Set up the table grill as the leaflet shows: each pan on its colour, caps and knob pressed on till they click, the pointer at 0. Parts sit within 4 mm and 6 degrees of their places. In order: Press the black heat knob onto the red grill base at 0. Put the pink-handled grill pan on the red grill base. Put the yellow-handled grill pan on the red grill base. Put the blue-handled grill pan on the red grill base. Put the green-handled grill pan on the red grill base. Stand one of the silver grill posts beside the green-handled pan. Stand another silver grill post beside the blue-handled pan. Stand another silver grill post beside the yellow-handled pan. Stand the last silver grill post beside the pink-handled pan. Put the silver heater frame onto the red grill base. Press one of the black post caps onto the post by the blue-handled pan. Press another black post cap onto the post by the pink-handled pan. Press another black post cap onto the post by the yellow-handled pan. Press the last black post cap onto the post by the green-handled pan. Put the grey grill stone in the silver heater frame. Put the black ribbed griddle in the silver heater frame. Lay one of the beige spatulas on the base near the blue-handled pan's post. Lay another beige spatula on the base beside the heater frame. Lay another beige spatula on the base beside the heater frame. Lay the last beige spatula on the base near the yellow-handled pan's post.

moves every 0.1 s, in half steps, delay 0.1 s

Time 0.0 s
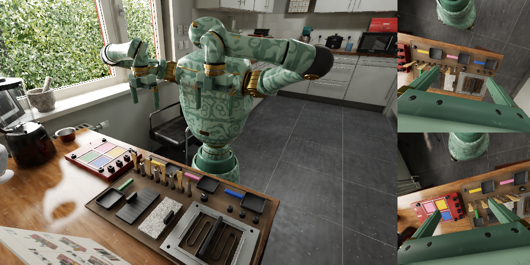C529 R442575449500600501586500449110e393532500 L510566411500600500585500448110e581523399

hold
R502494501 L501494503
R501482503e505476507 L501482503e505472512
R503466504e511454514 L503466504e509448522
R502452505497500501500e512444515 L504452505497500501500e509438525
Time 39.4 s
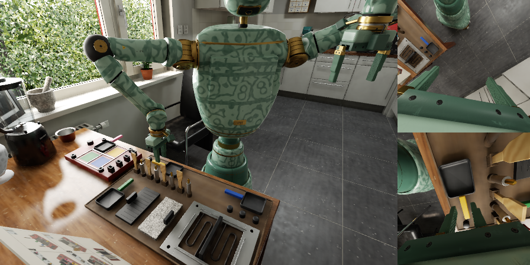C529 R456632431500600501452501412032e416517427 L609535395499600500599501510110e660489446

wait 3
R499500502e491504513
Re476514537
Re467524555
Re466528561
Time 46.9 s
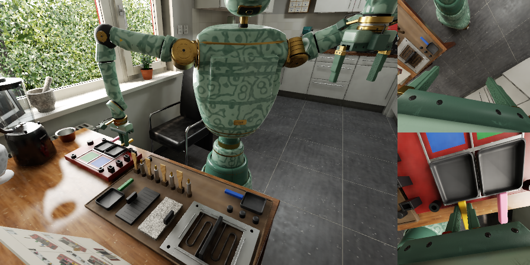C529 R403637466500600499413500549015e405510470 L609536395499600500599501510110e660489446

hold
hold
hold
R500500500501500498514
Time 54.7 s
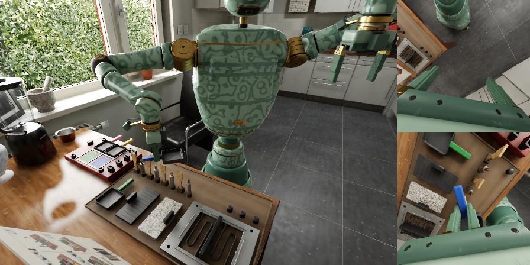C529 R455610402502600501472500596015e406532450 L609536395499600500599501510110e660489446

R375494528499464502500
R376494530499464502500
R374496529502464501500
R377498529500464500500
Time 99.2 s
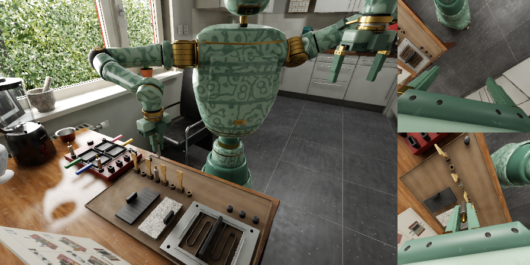C529 R458601405501600500570499572015e405529452 L609535395499600500599501510110e660489446

R402516584e506528658
R408520587e523524652
R412530592e536518643
R417540595e547518630
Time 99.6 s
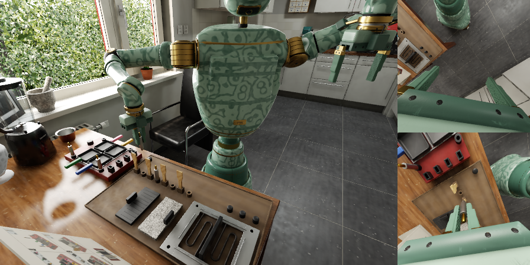C529 R437604422501600500570499571015e406534485 L609535395499600500599501510110e660489446

R423546596e556516619
R430548596e551490594
R440544590e537462564
R449538577e521446538
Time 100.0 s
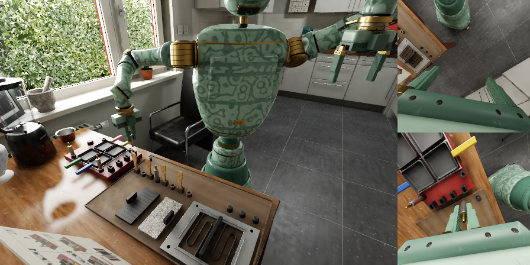C529 R421614442501600500570499571015e416536510 L609536395499600500599501510110e660489446

R465532554e507456513
R479526532e500476500
R492514516e497486496
R497504505e499498497
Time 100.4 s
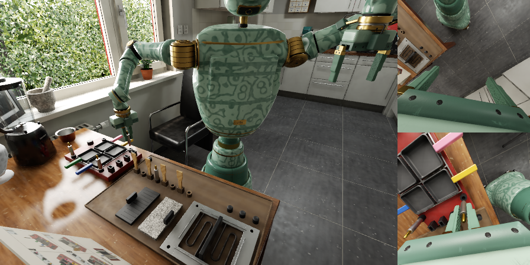C529 R413621454500600500570499571015e419528515 L609535395499600500599501510110e660489446

Re500500500
hold
hold
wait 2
R500502500
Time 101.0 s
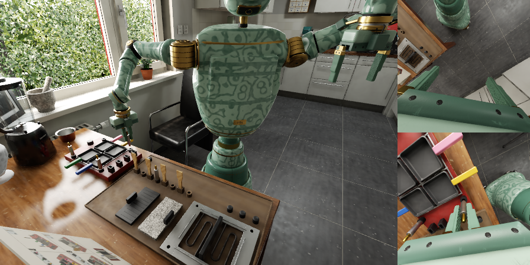C529 R413622454500600500570500571015e419527514 L609535395499600500599501510110e660489446

R501506498
R501510498e493496492
R501510498
R501510498
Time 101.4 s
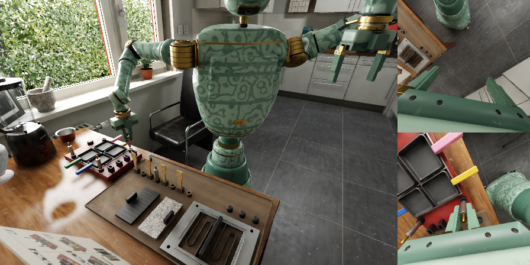C529 R413623454500600500570500571015e418527513 L609535395499600500599501510110e660489446

R500510500e495500493
R499512502499498502500e494496490
R500512500e492494489
R500510500500500500500e494498490
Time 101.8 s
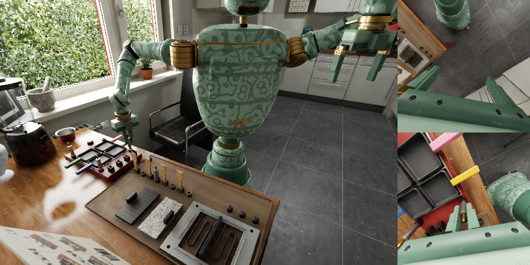C529 R413626454500600500570500572015e417527511 L609536395499600500599501510110e660489446

R500510500e492496489
R500510500e494500490
R500510500e494500490
R500510500e494498490
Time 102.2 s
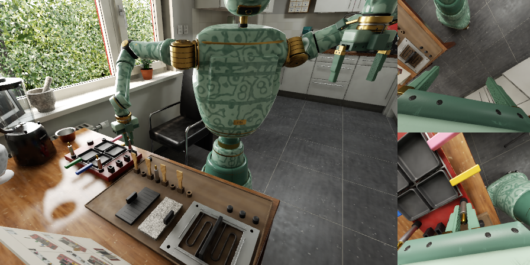C529 R413628454500600500570500572015e415527509 L609535395499600500599501510110e660489446

R499510502e494496490
R500500500e500502500
hold
R500500500
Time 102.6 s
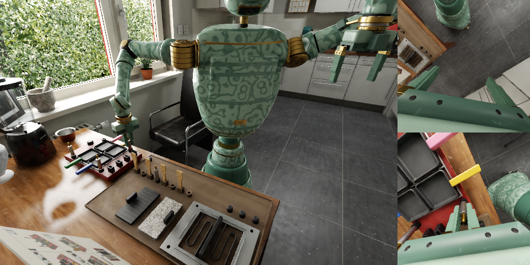C529 R413629454500600500570500571015e415526508 L609536395499600500599501510110e660489446

hold
hold
hold
R500500500500500500514
hold
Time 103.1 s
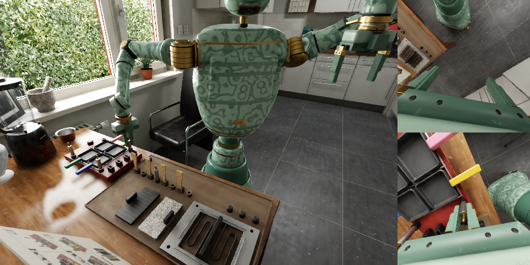C529 R413629454500600500570500571015e415527508 L609536395499600500599501510110e660489446

hold
hold
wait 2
R502484501
R503466499
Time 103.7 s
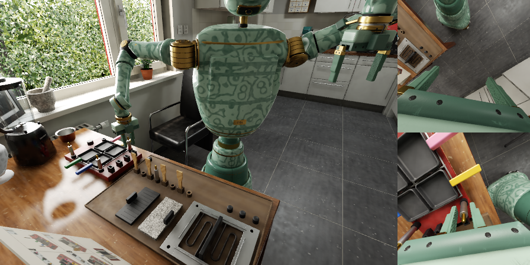C529 R413629454500600500570500571029e415527508 L609535395499600500599501510110e660489446

R505442494e511468514
R511428488500500500503e512462515
R519432481e506466505
R526446471
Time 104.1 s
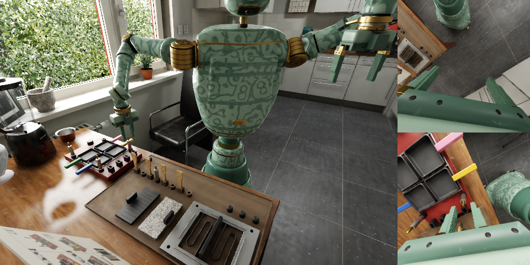C529 R415616452499600500570500572032e417520511 L609535395499600500599501510110e660489446

R539470455
R553488437e466508444
R567500422e456522421
R577504412498500499500e454530393
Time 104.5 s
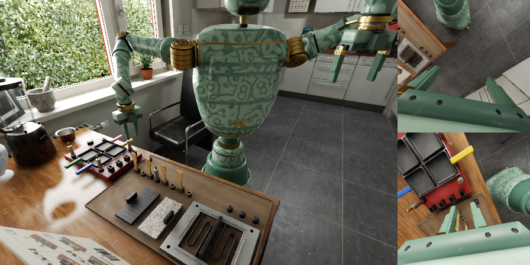C529 R424611441499600501570500572032e413518504 L609536395499600500599501510110e660489446

R582506407e458534377
R584506408
R580504411
R577508416
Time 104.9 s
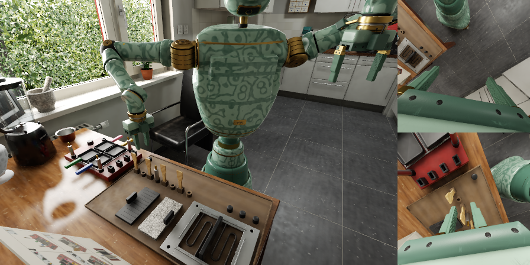C529 R441612422500600500570500572032e404525479 L609535395500600500599500510110e660489446

R563518431
R545526447
R528530467
R518528482
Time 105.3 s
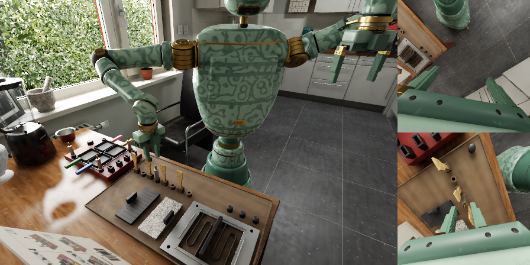C529 R454616408500600500570500572032e405530454 L609536395500600500599501510110e660489446

R508516493
hold
hold
hold
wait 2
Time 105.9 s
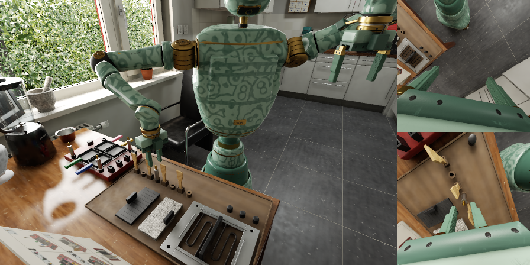C529 R455619407500600500570500572032e406532449 L609535395499600500599501510110e660489446

hold
R501514503
R501530503
R500550500
R500562500499500497500
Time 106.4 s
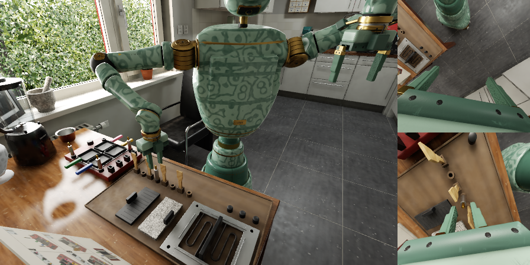C529 R455624407500600500570500572032e406533448 L609535395499600500599501510110e660489446

R499554502
R499536502
R502518501
R500506500
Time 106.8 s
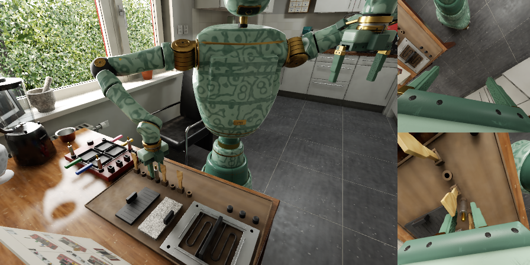C529 R455634407501600500570499571032e408537443 L609535395499600500599501510110e660489446

hold
hold
R499498502500500500468
hold
hold
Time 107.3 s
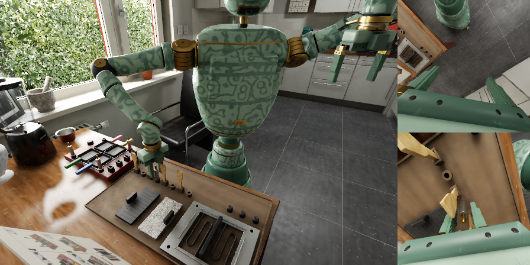C529 R455634407501600500570499571021e408537443 L609535395499600500599501510110e660489446

R502500501
hold
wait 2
R500482500
R499462502
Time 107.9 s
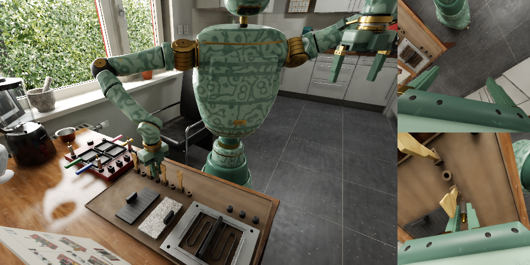C529 R455634407501600500570499571015e408537443 L609535395499600500599501510110e660489446

R497432505
R495408506500502500500
R491390509
R486386513500502500500
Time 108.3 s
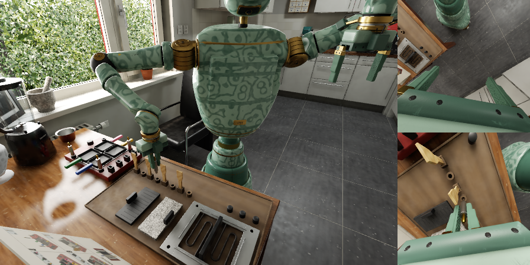C529 R455621408501600499570500571015e406532450 L609536395499600500599501510110e660489446

R483404516500504500500
R476432519e494490555
R464464531503506499500e497496566
R446490544503510499500e501496586
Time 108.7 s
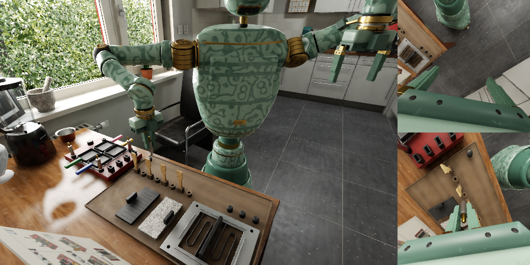C529 R451601411501600499572500570015e404527463 L609536395499600500599501510110e660489446

R425510562500514500500
R411520576499516502500
R403524583502516501500e530488621
R399526585502518501500e539498615
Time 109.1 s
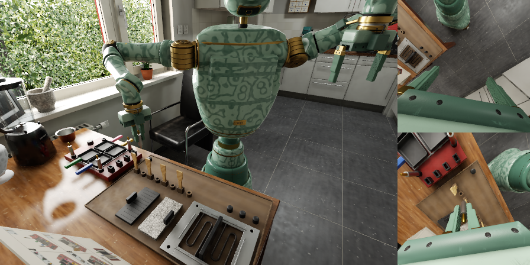C529 R436602423502600499578499563015e405525485 L609535395499600500599501510110e660489446

R399526585500518500500e545498604
R399524585499518502500e546498589
R399524585501518503500e542504571
R399526585502518501500
